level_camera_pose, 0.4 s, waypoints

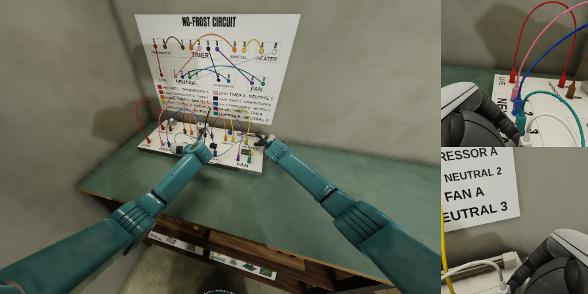R 185 473 562, -46 67 58, 77 -3 64, 0, tips 17 37 124, 16 58 126, 6 45 63. L -179 474 531, -2 66 75, 100 3 -1, 0, tips 17 -38 124, 17 -59 126, 7 -45 63. Base. Camera 523, 0 66 75, 100 0 0
R546618391454567558577497564000t500500500i500500500m500500500 L455618383498566575600503499000t500500500i500500500m500500500 B500500500

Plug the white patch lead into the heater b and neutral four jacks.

R546619391454567558577498564004t500496500i500504500 L455619383499566575600503499004t501503500i499496500
